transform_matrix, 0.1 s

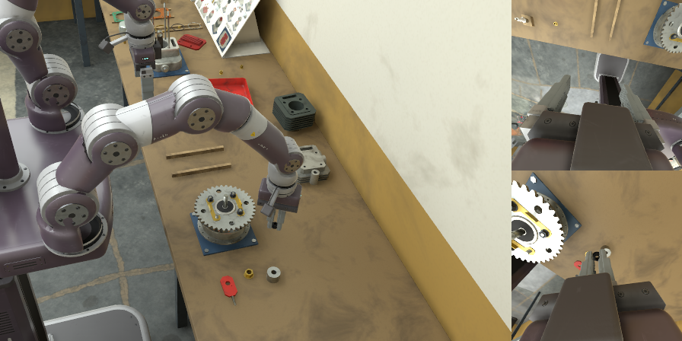R 520 -177 142, 1 0 -100, 86 -50 0, 12. L 285 221 311, 1 1 -100, -1 -100 -1, 94. Base. Camera 88 -1007 1199, 29 66 -69, 94 -32 9
right matrix: 0.504 0.864 0.006 0.520 0.864 -0.504 0.003 -0.177 0.006 0.003 -1.000 0.142; gripper: 0.012
left matrix: 1.000 -0.008 0.006 0.285 -0.008 -1.000 0.007 0.221 0.006 -0.007 -1.000 0.311; gripper: 0.094
base: 0.000 0.000 0.000

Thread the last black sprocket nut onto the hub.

right matrix: 0.056 0.998 0.003 0.491 0.998 -0.056 0.005 -0.154 0.005 0.002 -1.000 0.142; gripper: 0.000
left matrix: 1.000 -0.008 0.008 0.285 -0.008 -1.000 0.007 0.221 0.008 -0.007 -1.000 0.311
